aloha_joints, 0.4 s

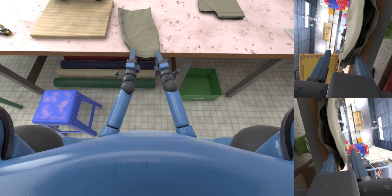R joints -15 -2 103 15 -8 -104, 625 -61 17, 95 29 5, -5 -2 100, 34. L joints -19 -2 104 -55 -14 -37, 626 77 23, 99 -12 6, 6 0 -100, 52. Torso joints 431. Base. Head 0 66. Camera 90 0 584, 41 0 -91, 0 -100 0
[-0.330, -0.034, 1.811, -0.957, -0.253, -0.649, 0.55, -0.262, -0.033, 1.795, 0.259, -0.146, -1.824, 0.36, 0.431, 0.000, 0.000, 0.000, 0.001, 1.152]

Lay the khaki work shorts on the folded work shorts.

[-0.330, -0.034, 1.811, -0.958, -0.252, -0.648, 0.55, -0.261, -0.029, 1.762, 0.331, -0.117, -1.897, 0.00, 0.431, 0.000, 0.000, 0.000, 0.001, 1.152]
